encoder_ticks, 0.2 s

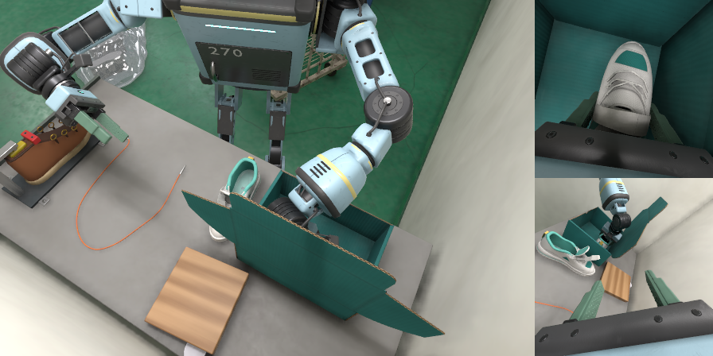R joints 56 60 -12 122 -79 59 -76, 477 -221 1150, 46 80 -38, 61 2 79, 69. L joints 112 22 -112 70 78 -80 119, 618 229 882, 15 34 -93, 92 -40 0, 76. Torso joints 449. Base. Camera 878 130 1747, -50 -3 -87, -11 99 3
2686,2735,1906,3441,1146,2718,1182,69,3324,2295,771,2850,2935,1143,3405,76,449,0,0,2048

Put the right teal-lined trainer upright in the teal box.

2687,2734,1906,3440,1146,2718,1182,69,3314,2285,771,2845,2931,1144,3417,67,449,0,0,2048
